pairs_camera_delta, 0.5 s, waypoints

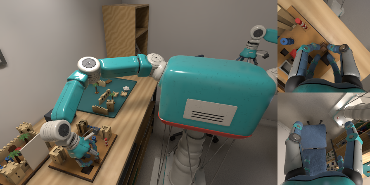R 648 -150 930, -1 84 54, -96 -16 22, 126, tips 0 -73 123, 72 0 123, 0 72 123, -72 0 123. L -195 269 626, 36 67 65, 90 -8 -42, 30, tips 0 22 123, 21 0 123, 0 -22 123, -21 0 123. Base. Camera 632, 1 -84 -54

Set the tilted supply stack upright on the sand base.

R: position x=+0 y=+0 z=+0 | L: position x=+7 y=+13 z=+13 rotation rx=-0.2 ry=+0.0 rz=+0.1 grip=-1 thumb thumb_x=+0 thumb_y=+0 thumb_z=+0 index index_x=+0 index_y=+0 index_z=+0 middle middle_x=+0 middle_y=+0 middle_z=+0 ring ring_x=+0 ring_y=+0 ring_z=+0 | base forward=+0 left=+0 turn_left=+0.0
